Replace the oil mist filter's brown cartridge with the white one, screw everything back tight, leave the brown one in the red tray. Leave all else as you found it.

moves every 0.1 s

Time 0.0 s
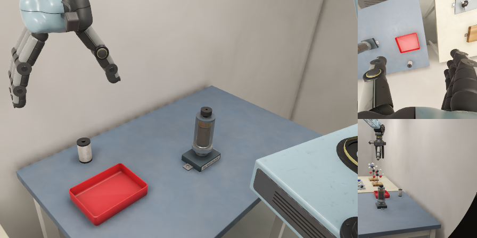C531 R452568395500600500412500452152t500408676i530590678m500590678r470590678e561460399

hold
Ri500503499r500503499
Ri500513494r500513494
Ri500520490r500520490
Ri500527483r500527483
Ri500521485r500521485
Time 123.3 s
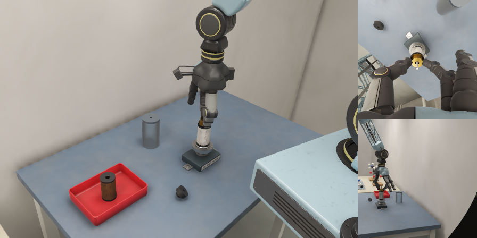C531 R529621455500600500499500600024t500475675i530601674m500522678r470599675e587457422

R499500500500549500500
R499500500500549499500
R499500500500548499500
R499500500500547500500
R499500500501547500500
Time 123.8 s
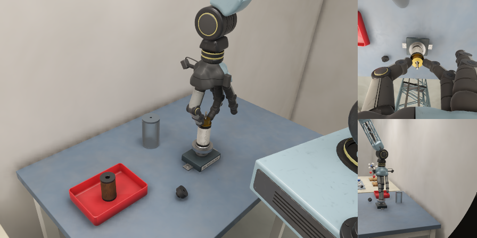C531 R529621454500600500576500564023t500475675i530601674m500522678r470599675e582457416

R499500500501547500500e494500494
R499500500500547500500
R500500501500547500500
R499500500500547500500
R499500500500547500500
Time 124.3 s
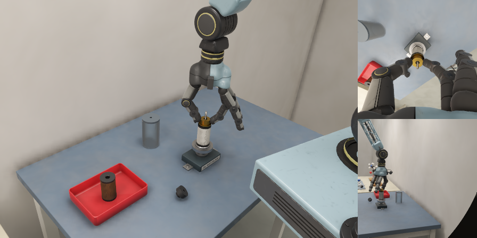C531 R529621454500600500599500484024t500476675i530601674m500523678r470599675e578456412

R500500501500542500500
R500500501500524499500
R500500501500508500500
hold
hold
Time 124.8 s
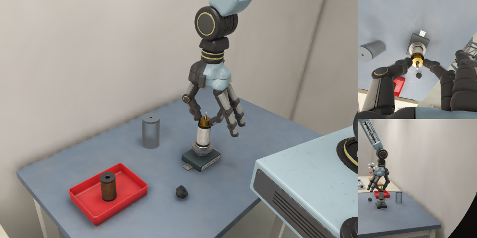C531 R529621454500600500589500455024t500476675i530601674m500523678r470599675e577457410

Rt500507498m500488496
R500500500500498499500t500502499m500497499
R500500500500497500500t500499500m500501500
R500501501500494500500
R500500501500480500500t500499500
R500500500500463500500t500499500m500500499
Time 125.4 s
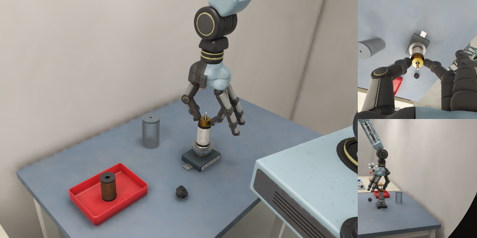C531 R528621455500600500594500467028t500474675i530601674m500525678r470599675e577457411

R500500500500454500500t500496500m500503500
R500500500500453500500t500496500m500503500
R500500500500453500500t500497500i500504497m500504500r500505497
R500500500499453500500i500513491m500502500r500514491e510501511
R501500500499453500500t500499500i500518488r500519487
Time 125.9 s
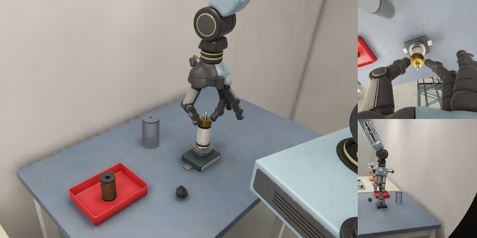C531 R528621455501600500587499549035t500470675i530605671m500529678r470605672e580457415

R501500500499452501500i500516489
R500500499500451501500i500511492r500512491
R500500500500451500500t500499500i500506495r500507494
R500500500500451500500i500504497r500505496
R500500500499451500500
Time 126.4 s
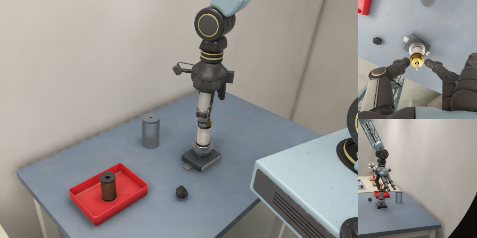C531 R528621455500600500517500599036t500469675i530623658m500529678r470622660e585457420

R501500500499451500500r500504497
R500500501500451500500r500502498e511502514
R500500500500451500500
R501500500499451500500
R500500500499451500500
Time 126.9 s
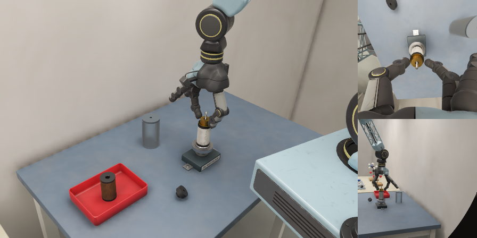C531 R529621455500600500433500575036t500469675i530624657m500529678r470625657e590458426

R500500501500452500500
R500500500500451501500
R500500500499450500500
R500500500499449500500
R500500500500449500500e516507520
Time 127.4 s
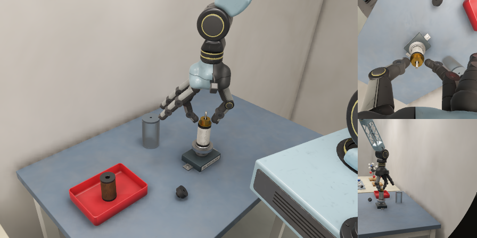C531 R528621455500600500400500493036t500469675i530624657m500529678r470625657e596460433

R501500500500449500500
R501500501500448500500
R500500501499447500500
R500500500499447500500
R500500500500447500500
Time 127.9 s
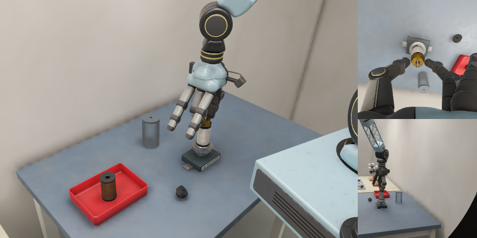C531 R529621455500600500448500415036t500469675i530624657m500529678r470625657e605465445

R500501500500447501500e521517528
R500501500500448500500
R501500501500449500500
R499500500500449500500
R500500499500456500500
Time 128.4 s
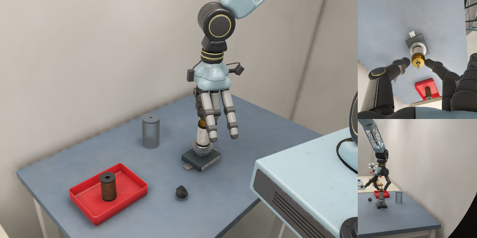C531 R529621455500600500540500408036t500469675i530624657m500529678r470625657e615475460

R500500500500476500500e511514516
R500500500500493500500
hold
hold
Rt500502500m500497500
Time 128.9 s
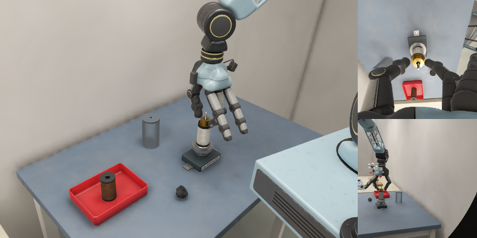C531 R529621455500600500558500419036t500469675i530624657m500529678r470625657e618479464

R500500499500502500500t500504500m500495500
Rm500495500
R500500499500502500500t500504501m500495500
Rt500504501m500500499
R500500500500505500500t500504500
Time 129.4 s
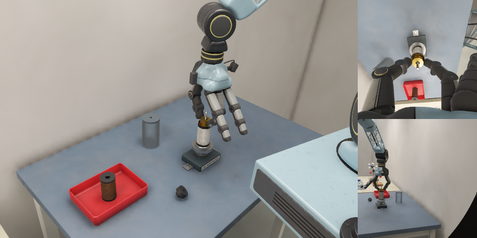C531 R529621455500600500556500417028t500474676i530624657m500525678r470625657e617478463

R499500500500522500500t500506500m500501500
R500500500500540500500t500502499m500496499
R500499499500550500500t500506498i500495504m500489497r500495504
R501499499500552500500t500510496i500493506m500482494r500493506
R500499500500552500500t500512495i500492506m500482494r500493506
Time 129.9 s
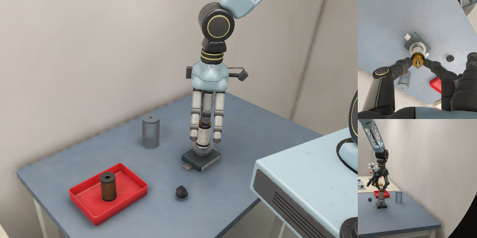C531 R529621455500600500483500402024t500476676i530619661m500523677r470620661e610469452

R500499500500552500500i500492506r500492506
R500499500500553500500i500492506r500492506
R500499499500554500500t500512496i500492505r500492506
R500499499500553500500i500492505r500492505e484490479
R499499499500552500500i500492505r500492505
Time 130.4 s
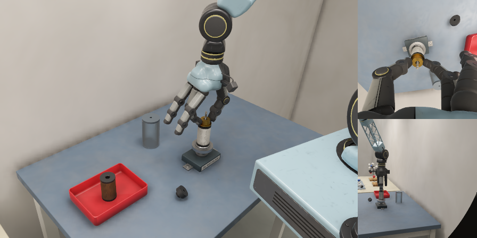C531 R529622455500600500409500458024t500476676i530607670m500523677r470607670e600462439

R499499500500552500500i500492505r500493504
R499499499500551500500i500492505r500493504
R499499499500551500500
R499499500500551499500i500496502m500485495r500495502
R499499500500551499500
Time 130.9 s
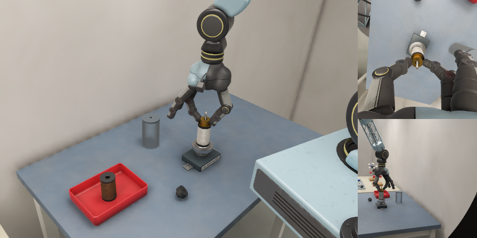C531 R529622455500600500413501549024t500475676i530598676m500523677r470598675e592459429

R498499499501550500500r500497501e490497488
R498499499501550500500i500499500r500497501
R498500500500549500500
R498500500500549500500i500498500
R498499500500549500500
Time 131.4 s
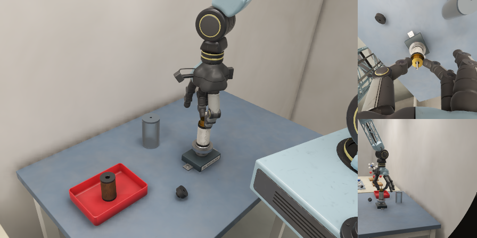C531 R529622454500600500485500599024t500475676i530595676m500523678r470595676e587458423

R498499500501549500500
R498499500501548500500
R498499501500548500500
R498500501500549500500
R498500501500549500500
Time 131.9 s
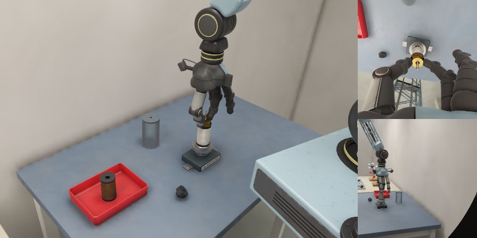C531 R529622454500600500567500574024t500476676i530594676m500523678r470595676e582457418

R498499501501549500500e494500492
R499499501501549500500
R499500501500549500500
R499500501500549500500
R499499501500549499500m500482494
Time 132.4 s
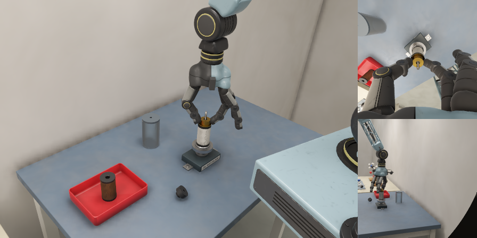C531 R528622454500600500600500493024t500477676i530594676m500524678r470595676e578457413

R500499501500548499500
R500500501500534500500
R500500501501515500500
R500499501501503500500
hold
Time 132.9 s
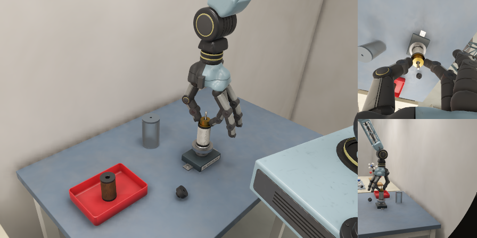C531 R528622454500600500589500454024t500477676i530594676m500524678r470595676e576457410

Rt500510496m500484494
Rt500504499m500492498
R500500500500498500500t500499500m500499500
R500500500500497500500m500501500
R501500500500496500500t500499500
R501500500500484500500t500499500
R501500500500467500500t500498500i500502499m500501500r500502499
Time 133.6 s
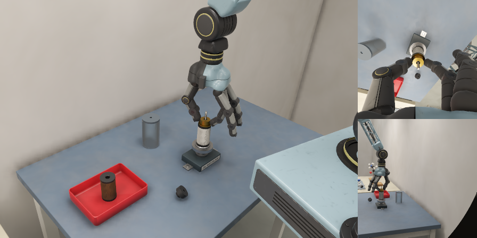C531 R528622454500600500593500464028t500475676i530594676m500526678r470595676e576457411

R501500501499456500500t500493500i500507497m500505500r500507497
R500500500499453500500i500518490r500516492
R500500500500453500500t500496500i500520488m500502500r500517490e509500511
R500500500500452500500i500519488m500499500r500516489
R501500500500451500500i500513491r500514489
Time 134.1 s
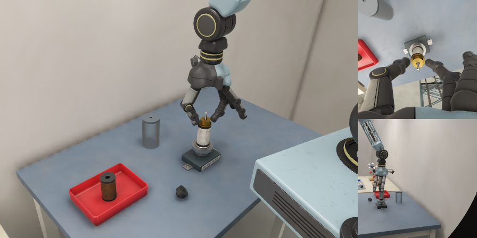C531 R528622455500600500589500545037t500469676i530616664m500530679r470613666e580457416

R500500500500451500500i500507494r500510492
R500500500500451500500i500503497r500506495
R500500500499451500500i500503497r500503497
R501500501499451500500i500503497
R501500501499451500500
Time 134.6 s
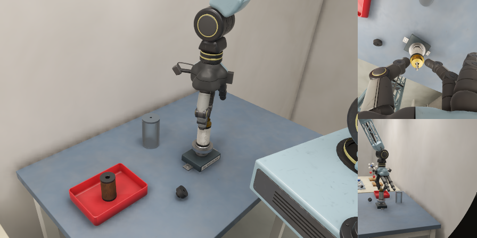C531 R528622455500600500521500598036t500469676i530621660m500529678r470624657e584457420

R501500500500451500500i500503497
R500500500500451501500i500503497r500501500e512502512
R500500500499451501500i500503497
R501500500499451500500
R500500500500451500500i500503497
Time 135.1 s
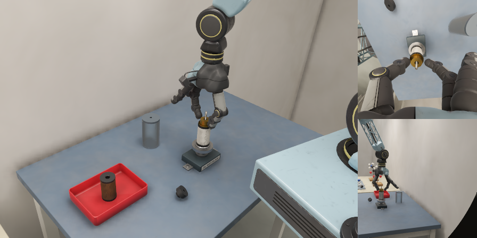C531 R529622455500600500436500577036t500469676i530618663m500529678r470625656e589458426

R500500500500451500500i500503497
R501500500500451500500i500503497
R500500501499451500500i500504496
R500500500500450500500e515506519
R500500501500449500500i500506495
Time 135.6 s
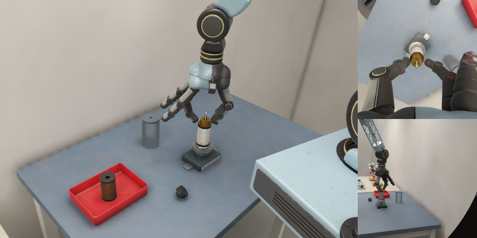C531 R528622455500600500400500497036t500469676i530615665m500529678r470625657e595460434

R501500500500449500500
R500500500499448500500
R500500500499447500500i500505496
R500500501500446500500i500505496
R500500500500446500500i500505496e521515526
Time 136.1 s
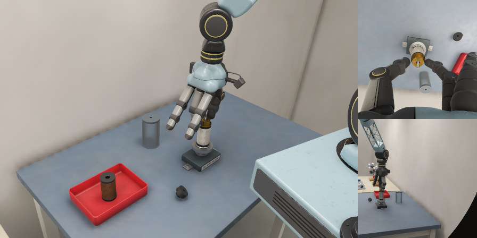C531 R529622455500600500445500417036t500469676i530620661m500529678r470625657e604465445

R500500500500447500500i500504496
R501500501500448500500
R500500500500449500500
R500501499499449500500
R500501501499454500500
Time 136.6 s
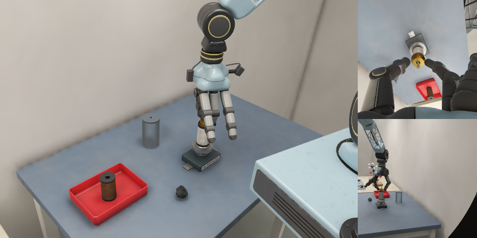C531 R529622455500600500536500407036t500469676i530624657m500529678r470625657e615475459

R500500501500472501500e512515518
R499500499500490500500
R500500499500499500500
hold
hold
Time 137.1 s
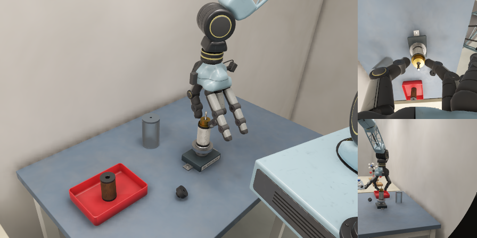C531 R529622455500600500559500419036t500469676i530624657m500529678r470625657e618479464

R500500499500501500500t500503500m500497500
R500500499500502500500t500506500m500494500
R500500499
R500499499500502500500t500506500m500494500
R499500499t500506500m500499500
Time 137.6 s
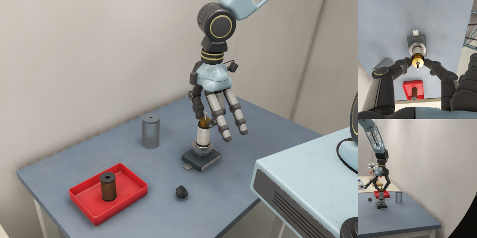C531 R529622455500600500557500418027t500475676i530624657m500525679r470625657e617478463

R499500499500505500500t500501500m500497499
R500500499500522500500t500505498i500498502m500490497r500498501
R500500499500540500500t500509496i500493506m500483494r500495505
R500500499500549500500t500512495i500493506m500480492r500493506
R500499500500551500500i500492506m500481493r500492506
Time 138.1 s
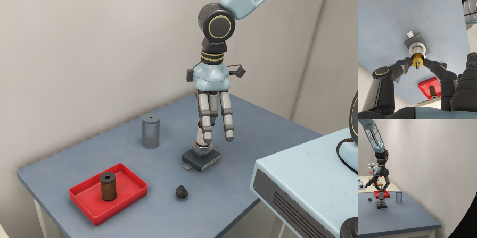C531 R529622455500600500511500401024t500476676i530619662m500523678r470621661e612472455

R500499500500552500500t500513496i500492506r500492506
R499499499500553500500i500492506r500492506e480485474
R499499500500554500500i500492505r500492505
R500499500500554499500i500492505r500492505
R500499500500553499500i500492505r500492505
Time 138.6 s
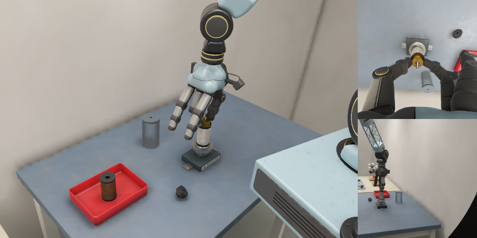C531 R529622455500600500425500434023t500476676i530607670m500522678r470607670e601463441

R499499500500552500500i500492505r500492505
R500499500500552500500i500493504r500492504
R499500499501551500500e487494483
R499500500501551500500
R500499500500551500500i500498501m500483494r500496501
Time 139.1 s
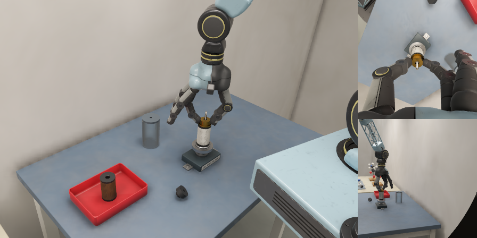C531 R529622455500600500405500532023t500475676i530598675m500522678r470597675e592459430

R499499500500551500500
R499499500500551500500
R499500500500550500500
R500500500500549500500
R500499500500549500500
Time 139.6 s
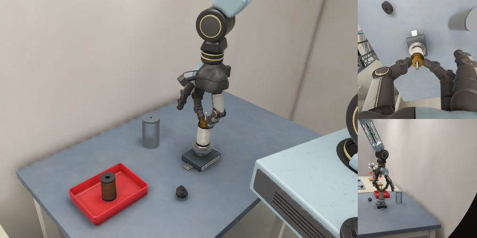C531 R529622455500600500459500591023t500475676i530597676m500522678r470594676e588458424

R499500500500549500500
R499500500500549499500
R499499500501549499500e493499492
R499500500501548500500
R500500500500548500500
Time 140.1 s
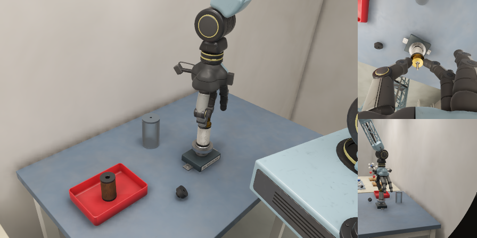C531 R529622454500600500545500589023t500476676i530597676m500523678r470594676e583457419

R500500500500549500500
R500500500500549500500
R500499500500549500500
R500500501500549499500
R500500500500549499500
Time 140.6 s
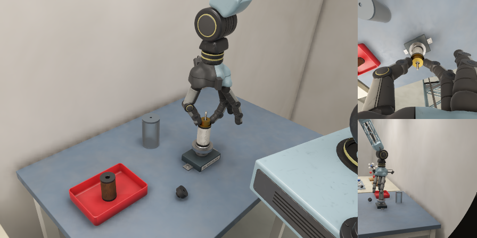C531 R529622454500600499598500521023t500476676i530597676m500523678r470594676e579457414

R500499500501549500500
R500500500501548500500
R500500500500535500500
R500499500500516500500
hold
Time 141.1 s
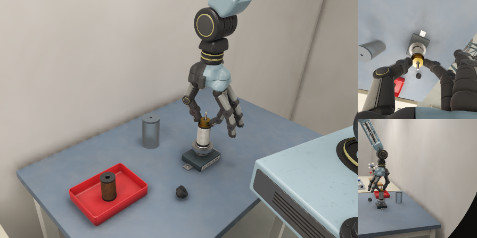C531 R528622454500600500589500455023t500476676i530597676m500523679r470594676e576457410

hold
hold
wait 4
Rt500508497m500488496
R501499500500499500500t500502499m500497499
R501499500500498500500t500499500m500501500
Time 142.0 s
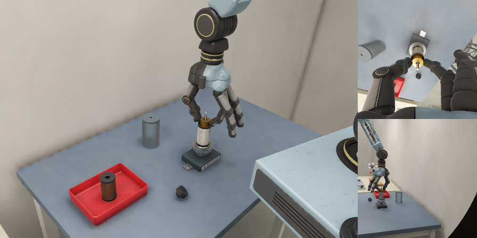C531 R529622454500600500590500456025t500475676i530597676m500524679r470594676e576457410

R500499500500495500500
R500499500500479500500t500499500m500501500
R500499500500462500500
R501500501500453500500t500496500i500502499m500503500r500502499
R501500501500451500500t500493499i500512493m500506499r500513494e510500512
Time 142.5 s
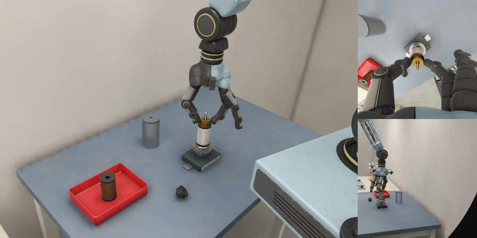C531 R529622455500600500599500510031t500472676i530598675m500527679r470595675e578457412

R501500500499451500500i500516490m500504499r500520489
R501500500499452500500t500497500i500516490m500501500
R500500500500452500500i500516489m500499500r500515490
R499500500500452500500t500501500i500511491r500511492
R500500500499451500500i500507494r500509493
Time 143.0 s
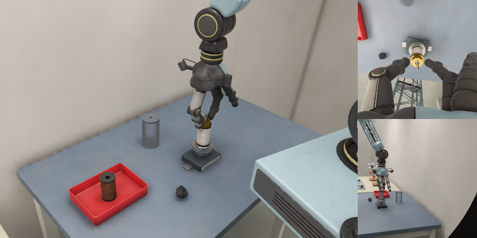C531 R529622455501600500555499583037t500468676i530620661m500529678r470620661e582457417

R500500501499451500500i500505496
R500500500500452501500r500503497
R500500500500452501500
R501500500499451500500
R501500501499451500500e511503513
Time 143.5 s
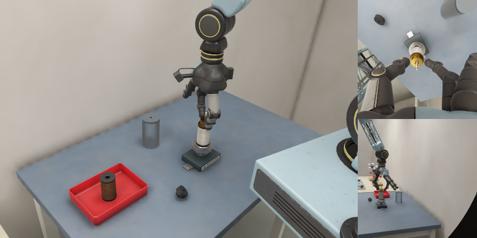C531 R529622455500600500470500595037t500469676i530623658m500529678r470624657e586458422

R500500500500452500500
R501500500500452500500
R500500500500451500500
R500500501499450500500e513504516
R500500500499449500500
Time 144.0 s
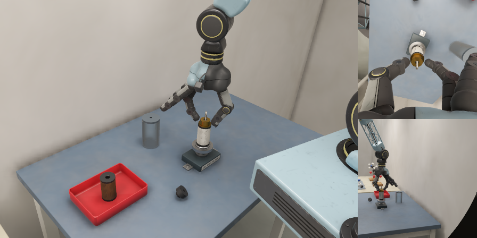C531 R529622455500600500406500535037t500469676i530623658m500529678r470624657e592459429

R500500501500449500500
R500500500500461500500
R501500500500480500500
hold
hold
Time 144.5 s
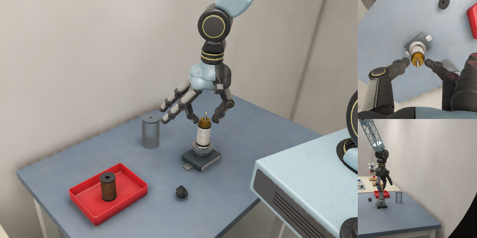C531 R529622455500600501401500490037t500469676i530623658m500529678r470624657e596460433

hold
R500500500500502500500t500504500m500496500
R500500499t500505500m500495500
R500500499500502500500t500505500m500495500
R501500499t500505500m500495500
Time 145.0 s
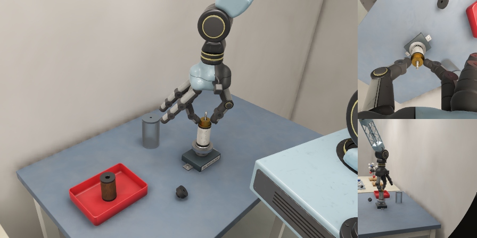C531 R529622455500600501400500493028t500473676i530623658m500525678r470624657e595460433

R501501499500502500500t500505500m500495500
R501501499500505500500t500505500m500500499
R501501500500522500500t500507497i500500499m500487495r500498502
R500501500500540500500t500515494i500497503m500474489r500494505e492497492
R499500499500550500500t500521491i500493506m500463483r500493506
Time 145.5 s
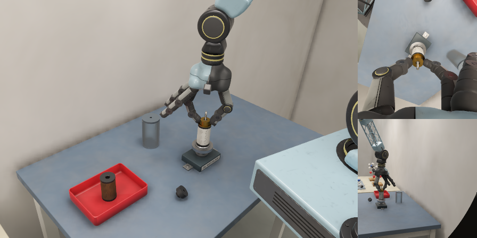C531 R529622455500600500405500532023t500477675i530620661m500523677r470621660e593460431

R500500500500551500500i500492506m500465484r500492506
R500500500500551500500i500492506r500492506
R500500500500550500500i500493505r500492506
R499500500500549500500t500521491i500493505m500466485r500492505
R499500500501549500500i500494504r500492505
